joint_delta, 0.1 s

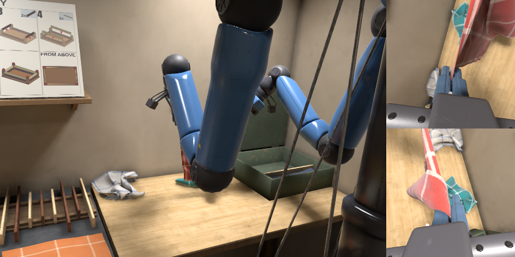R joints -2 11 120 37 -101 -72, 527 -69 285, 35 60 -72, 93 -11 35, 7. L joints -2 8 130 17 -104 -79, 523 139 295, 52 -30 -80, -85 -8 -52, 6. Torso joints 755. Base. Camera -424 577 549, 85 -45 -26, -45 -89 5

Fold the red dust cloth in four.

R531504480558493499498 L512499504503496495494 B500500500
